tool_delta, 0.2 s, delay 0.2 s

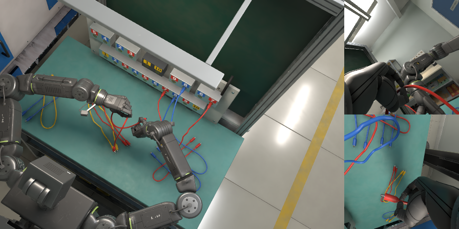R 40 1459 546, -41 42 81, -25 80 -55, 0, tips 15 31 90, 16 44 92, 6 38 53, -9 35 47, -18 35 42. L 5 1316 510, 68 68 -28, -65 73 21, 0, tips 15 -30 91, 16 -43 92, 5 -38 53, -9 -36 47, -18 -35 43. Base. Camera 1710, 12 92 37, 99 -13 0

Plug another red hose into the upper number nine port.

R563424521506509432500t503522485i505480484m500500500r500500499l500500500 L484497529500500500500t502483490i504515488m500500500r500500500l500500500 B500500500
